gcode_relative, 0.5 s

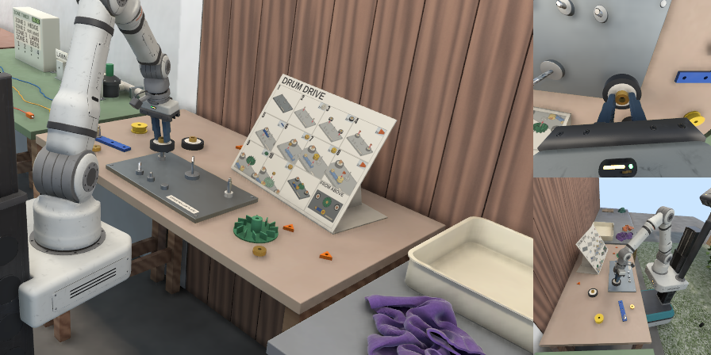R 532 162 74, 20 2 -98, -9 100 0, 24. Camera -731 -1004 706, 78 49 -39, 56 -82 11

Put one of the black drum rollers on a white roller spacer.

G91 G1 X-0.3 Y0.3 Z-27.8 A0.0 B0.0 C0.0 S0.0
